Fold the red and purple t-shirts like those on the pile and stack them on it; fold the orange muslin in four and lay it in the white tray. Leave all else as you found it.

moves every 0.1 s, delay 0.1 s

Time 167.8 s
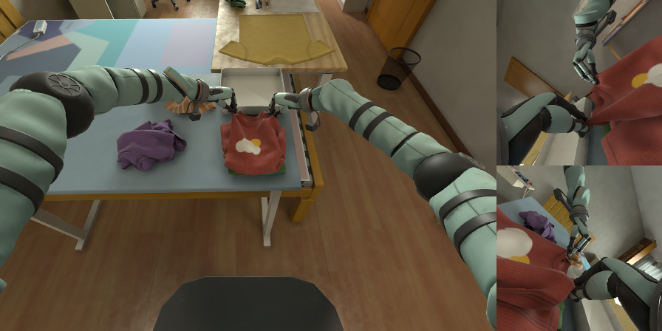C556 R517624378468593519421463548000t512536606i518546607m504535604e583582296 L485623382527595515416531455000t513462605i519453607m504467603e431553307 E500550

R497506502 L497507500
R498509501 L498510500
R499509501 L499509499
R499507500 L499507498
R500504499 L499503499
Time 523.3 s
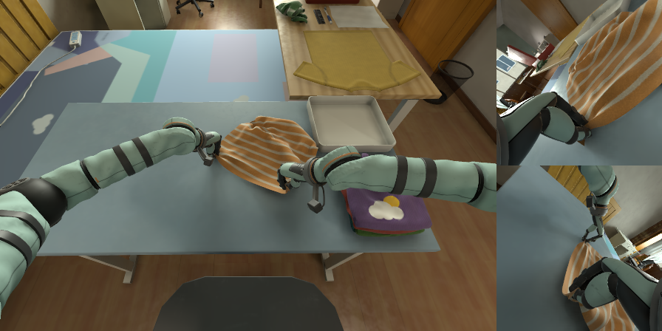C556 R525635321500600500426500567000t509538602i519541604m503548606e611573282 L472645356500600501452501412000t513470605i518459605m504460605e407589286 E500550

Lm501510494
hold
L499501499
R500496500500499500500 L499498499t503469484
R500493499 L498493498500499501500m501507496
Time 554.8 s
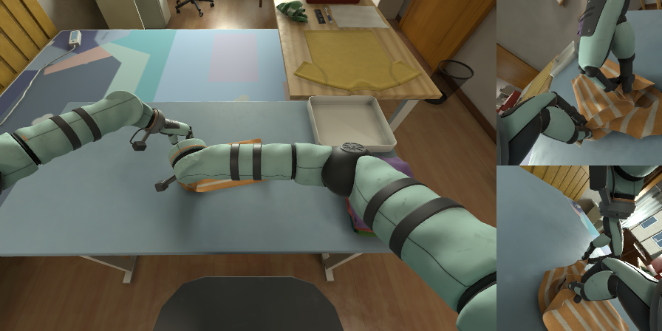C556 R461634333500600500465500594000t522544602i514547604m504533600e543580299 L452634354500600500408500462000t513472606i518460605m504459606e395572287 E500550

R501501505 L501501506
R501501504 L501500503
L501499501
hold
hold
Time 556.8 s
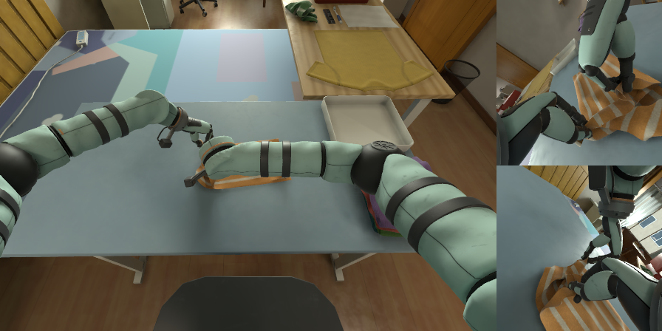C556 R476635335500600500465500594000t522544602i514547604m504533600e558581300 L467635357500600500408500462000t513471606i518460605m504459606e404573293 E500550

R515498499 L515498499 B500514500
R515498499 L515499498 B500514500
R513499499 L513498498 B500513499
R511499499 L511498499 B500511499
R510498498 L510498499 B500509500
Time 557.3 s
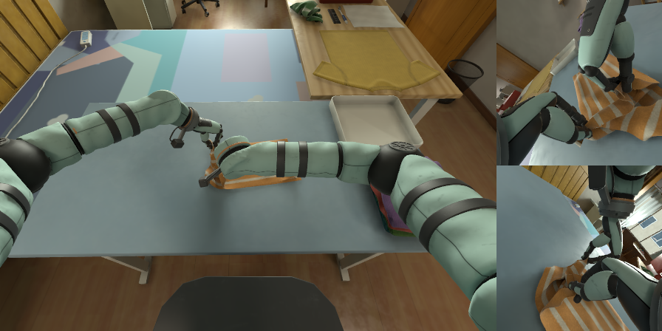C556 R483635335500600500465500594000t522544602i514547604m504533600e565581300 L474635357500600501408500462000t513471606i518460605m504459606e408573295 E500550

R509498499 L508498499 B500507500
R506499499 L507498499 B500505500
R504499499 B500504500
hold
R501498499
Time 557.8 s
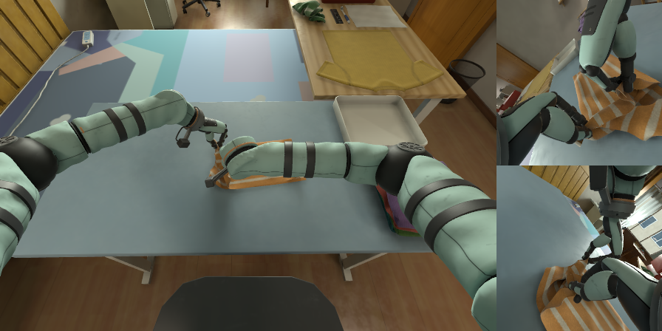C556 R485635335500600500465500594000t522544602i514547604m504533600e567581300 L476635357500600501408500461000t513471606i518460605m504459606e409573295 E500550

hold
hold
hold
hold
R499499500 L499499500
R498499501500501500500 L498499501500501500500
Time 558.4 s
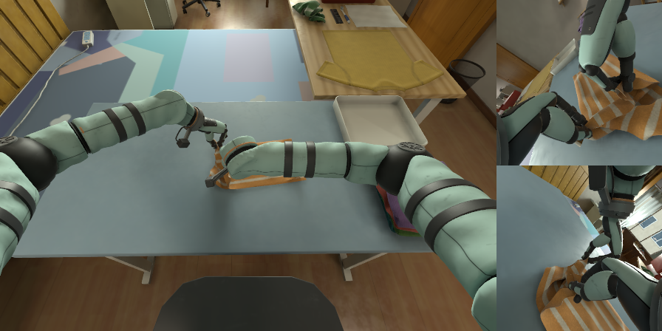C556 R485635335500600500465500594000t522544602i514547604m504533600e567581300 L476635357500600501408500461000t513471606i518460605m504459606e409573295 E500550

R496500502 L497500502500502500500
R494501503500502500500 L496501504500502500500
R493502504500502500500 L495502505500502500500
R492502505500502500500 L494502505500502500500
R492502504501503500500 L495502504500503500500
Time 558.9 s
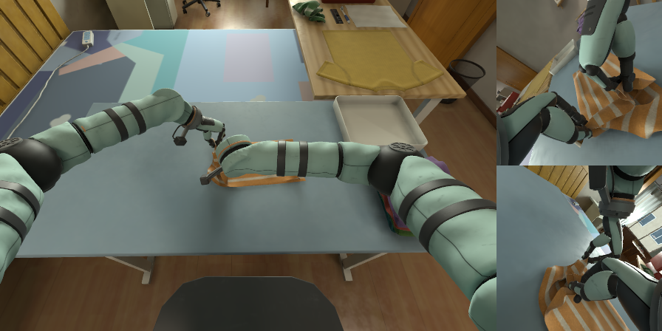C556 R482637337500600500468500595000t522545602i514547604m504533600e562582300 L474637360500600500406500465000t513471606i518460605m504460606e411575296 E500550

R492503504501503500500 L495503504500503500500
R492503503500503500500 L494503504500503500500
R492503503500503500500 L494503504500503501500
R492504502501503500500 L495504504501503501500
R493504502501503501500 L495504503501503500500
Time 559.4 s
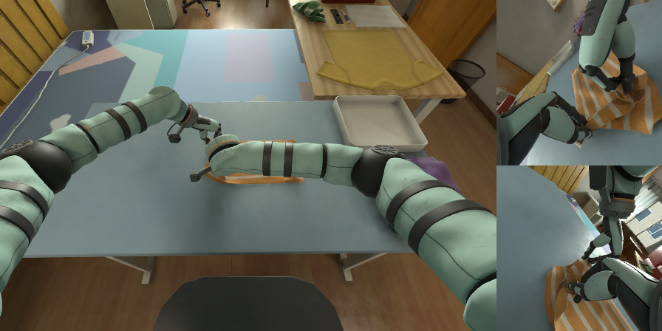C556 R477639340500600500474500596000t522545602i514547604m504533600e555583299 L470639363500600500404500470000t513471606i518460605m504460606e414577296 E500550

R494504502500503501500 L496504502500503500500
R494503501500503500500 L497503501500502500500
R496502500 L497502500501502501500
R497501500 L498501499
L500500499500501500500
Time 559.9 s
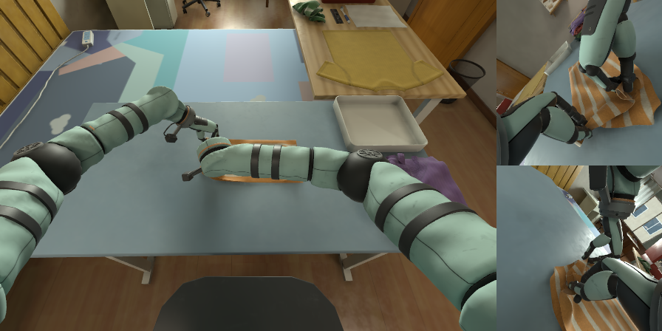C556 R474642341500600500478500598000t522545602i514547604m504533600e550584298 L468642364500600500403500475000t513471606i518460605m504460606e416578296 E500550

hold
L501498499
hold
R501499498500501500500
hold
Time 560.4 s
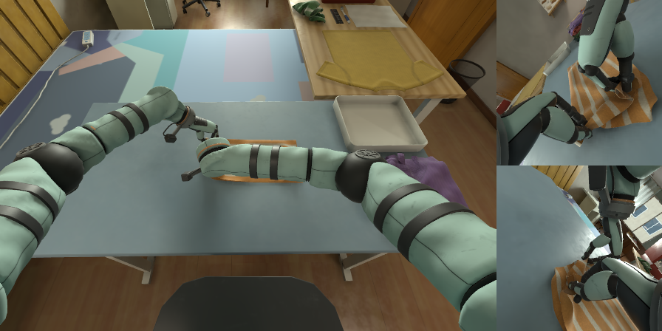C556 R474642341500600500479500598000t522545602i514547604m504533600e550584298 L468642364500600500403500475000t513471606i518460605m504460606e417578297 E500550

R499498499500501500500
R497497499500503500500
R496496499501504500500
R496496499501504500500
R495497499500505500500
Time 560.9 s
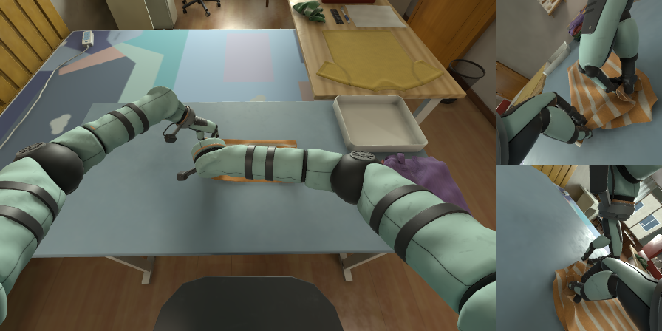C556 R472642341500600500484500599000t522545601i514547604m504533600e547585297 L468642364500600500403500475000t513471606i518460605m504460606e417578297 E500550

R495497498500505500500
R496496499500504500500
R495496499500504500500
R497497499501504500500
R499498498
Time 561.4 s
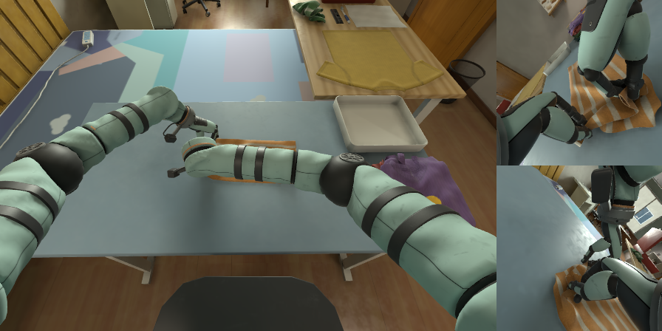C556 R469641341501600500492500600000t523545601i514547604m504533600e542585296 L468642364500600500403500475000t513471606i518460605m504460606e417578297 E500550

hold
hold
hold
R502497497t494514491i503486494m500503501
R502496494t492495500i503499499m499513504
R502495493t490471503i502516501m499529506
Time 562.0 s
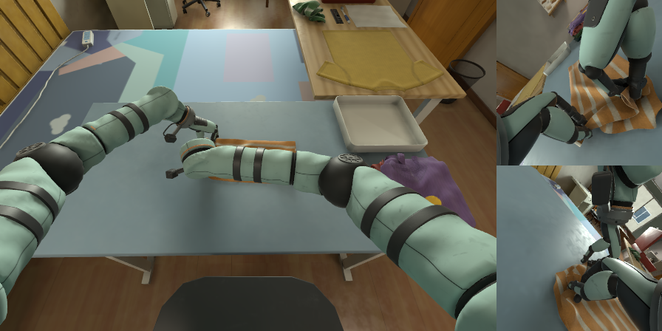C556 R469640340500600501493499600000t524544601i516547604m504536601e543585296 L468642364500600500403500475000t513471606i518460605m504460606e417578297 E500550

R503495493499499501500t489466503i502523501m499530504e505497503
R504494494t488464501i502525500
R504494495500499500500t496481500i502514500m500514499
R504494495500498500500t499492500i501504500
R504493495500498500500t501500501m500505500
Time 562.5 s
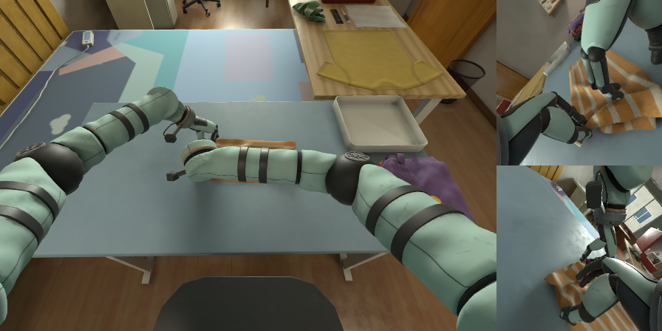C556 R471638337500600500490500600051t512507604i518572605m503568605e546585297 L468642364500600500403500475000t513471606i518460605m504460606e417578297 E500550

R504493496t501501500
R503493496500499500500
R503493496500498500500
R503493497
R503492497500499500500
